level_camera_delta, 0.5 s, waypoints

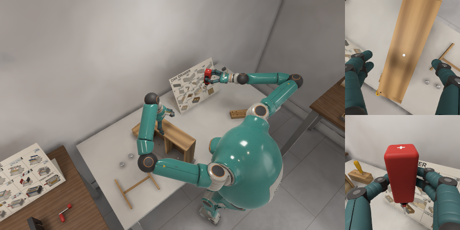R 229 1068 1128, -90 25 37, 38 -1 93, 35, tips 0 -26 144, 12 26 147, -12 26 146. L -48 1042 719, 28 96 6, -39 17 -90, 110, tips 0 64 146, 12 -63 147, -12 -63 147. Base. Camera 1403, -1 80 60, 100 2 0

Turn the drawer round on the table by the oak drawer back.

R500499499500500500486t500542477i500464485m500462481 L503528507497530533499t500499500i500501500m500501500
